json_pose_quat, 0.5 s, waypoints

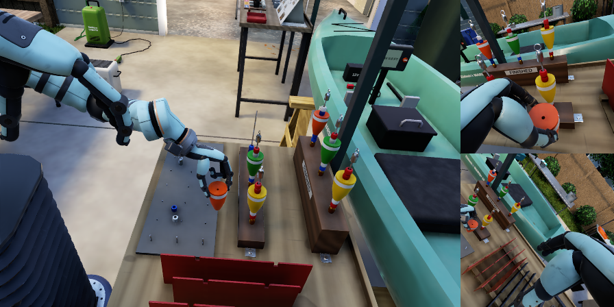R 407 -229 446, 0 0 -100, 100 0 0, 81, tips 13 -10 103, 18 89 104, 3 90 105. L 588 -21 137, 17 -47 -87, -94 -35 0, 22, tips 13 -13 105, 13 -60 105, 5 -37 55. Base. Camera 515 -477 616, 15 76 -63, 99 -14 7
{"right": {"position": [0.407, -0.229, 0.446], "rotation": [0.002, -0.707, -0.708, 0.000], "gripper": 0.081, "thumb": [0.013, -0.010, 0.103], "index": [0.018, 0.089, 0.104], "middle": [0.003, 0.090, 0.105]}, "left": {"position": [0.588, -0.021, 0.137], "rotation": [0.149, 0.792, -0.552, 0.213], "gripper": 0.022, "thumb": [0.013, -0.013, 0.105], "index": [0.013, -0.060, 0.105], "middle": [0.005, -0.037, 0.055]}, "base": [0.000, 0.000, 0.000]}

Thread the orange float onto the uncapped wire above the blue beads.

{"right": {"position": [0.408, -0.229, 0.446], "rotation": [0.001, -0.707, -0.708, 0.000]}, "left": {"position": [0.633, 0.076, 0.195], "rotation": [0.149, 0.792, -0.552, 0.212], "gripper": 0.008, "thumb": [0.014, -0.025, 0.103], "index": [0.014, -0.049, 0.103], "middle": [0.005, -0.037, 0.053]}}
